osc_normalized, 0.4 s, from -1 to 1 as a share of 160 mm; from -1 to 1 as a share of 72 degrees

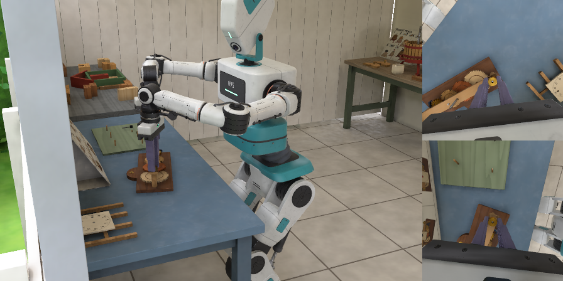R 430 -136 93, 0 0 -100, -99 16 0, 25. L 532 141 93, 0 0 -100, 66 75 0, 25. Base. Camera 1038 1618 784, -41 -84 -36, -89 45 -1

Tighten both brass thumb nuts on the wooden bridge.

[0.000, 0.000, 0.000, 0.000, 0.003, -0.001, 0.42, 0.000, 0.000, 0.000, 0.000, 0.000, -0.002, 0.43, 0.000, 0.000, 0.000]
